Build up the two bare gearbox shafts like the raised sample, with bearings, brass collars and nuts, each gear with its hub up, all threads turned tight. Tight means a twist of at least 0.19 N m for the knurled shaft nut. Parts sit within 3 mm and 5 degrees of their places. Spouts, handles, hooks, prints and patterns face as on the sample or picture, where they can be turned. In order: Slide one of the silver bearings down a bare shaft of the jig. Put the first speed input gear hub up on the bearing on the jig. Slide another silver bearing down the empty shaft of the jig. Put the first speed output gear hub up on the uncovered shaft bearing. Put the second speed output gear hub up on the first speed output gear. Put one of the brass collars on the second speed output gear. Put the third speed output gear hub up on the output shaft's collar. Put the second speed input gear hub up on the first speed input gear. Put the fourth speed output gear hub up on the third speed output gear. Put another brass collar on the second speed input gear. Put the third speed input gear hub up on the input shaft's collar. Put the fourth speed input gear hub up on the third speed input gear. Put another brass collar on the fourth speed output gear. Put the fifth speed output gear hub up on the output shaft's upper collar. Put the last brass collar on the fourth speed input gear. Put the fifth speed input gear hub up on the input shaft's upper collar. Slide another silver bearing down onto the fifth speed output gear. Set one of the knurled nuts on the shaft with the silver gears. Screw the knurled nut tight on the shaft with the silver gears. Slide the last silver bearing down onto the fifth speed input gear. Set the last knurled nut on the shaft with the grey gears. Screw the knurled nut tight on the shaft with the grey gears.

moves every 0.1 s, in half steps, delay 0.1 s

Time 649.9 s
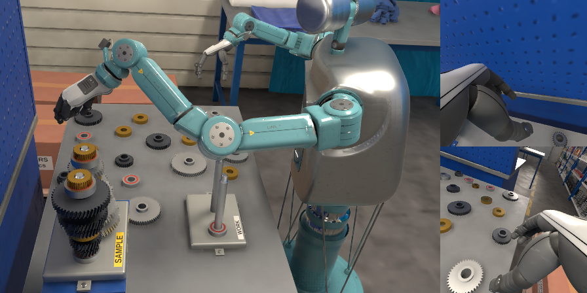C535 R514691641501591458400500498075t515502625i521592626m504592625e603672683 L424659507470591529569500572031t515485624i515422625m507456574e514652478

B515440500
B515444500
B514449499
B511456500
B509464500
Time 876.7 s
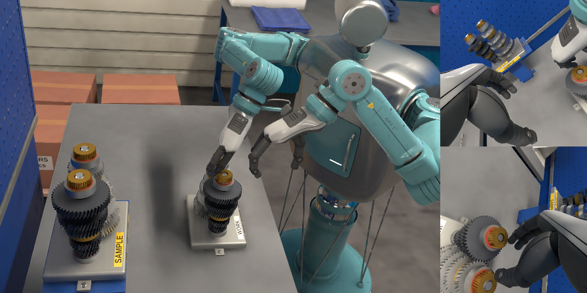C535 R519666474476592530461519410049t515516624i521582626m504578626e521627551 L542642434500600500596500528070t515496624i521411625m504411625e620639429

R542510514
R545510488i501499500
R538510467i502499500
R514508456
R490508456i502502500
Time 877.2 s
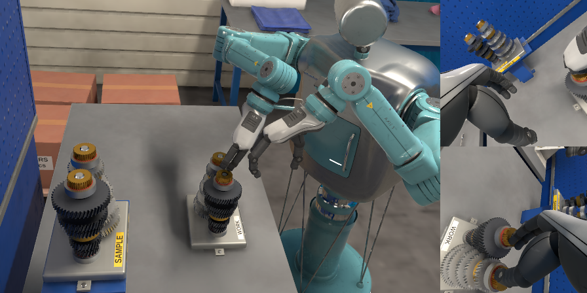C535 R527667472476592531460520411047t515516624i520577626m504578626e525627546 L542642434500600500596500528070t515496624i521411625m504411625e620639429

R469508469
R456506486i501505500
R455506512i501506500
R464508533i500506500e467500535
R485508546i500505501e464498540
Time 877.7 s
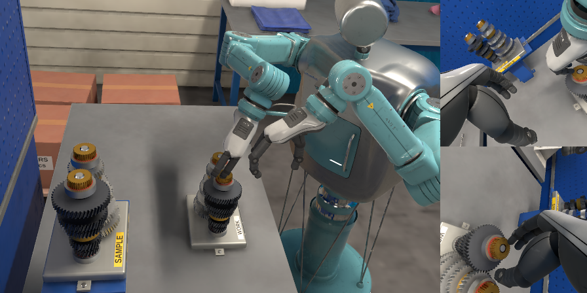C535 R519667468476592531461520410047t515516624i522577625m504578626e524628547 L542642434500600500596500528070t515496624i521411625m504411625e620639429

R508508546i499504501e472496534
R528508533
R542510514
R544510490i501498500
R536508467i502499500
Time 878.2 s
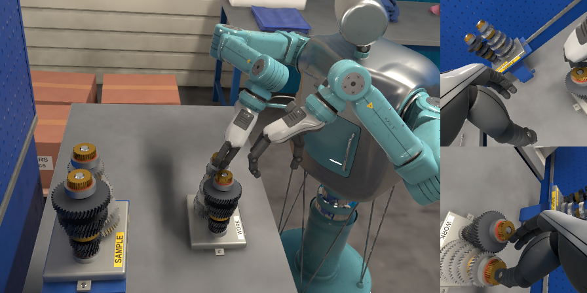C535 R524667476476592531460519410048t515516624i520580625m504578626e522627550 L542642435500600500596500528070t515496624i521411625m504411625e620639429

R514508456i502500500
R492506456
R472506474
R461506491i501505501
R470506502i501506501
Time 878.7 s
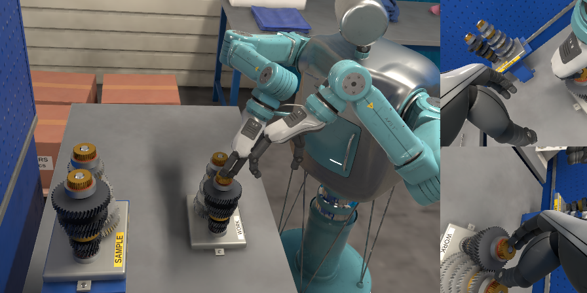C535 R523667467476592531460520410045t515516624i522575625m504578626e527628544 L542642434500600500596500528070t515496624i521411625m504411625e621639429

Ri500506501
Ri500506501
Ri499506501
R493506502i500507501
R480508513i500507501
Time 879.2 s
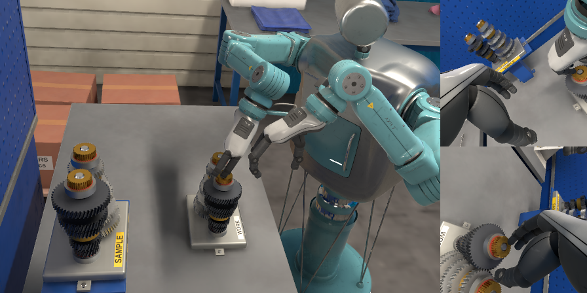C535 R521667468476592531461520410046t515516624i521576626m504578626e526628545 L542642434500600500596500528070t515496624i521411625m504411625e621639429

R470508525i500507500
R483508537
R505510543i499506500
R531504531i499499500e486492519
R546504513i500496500
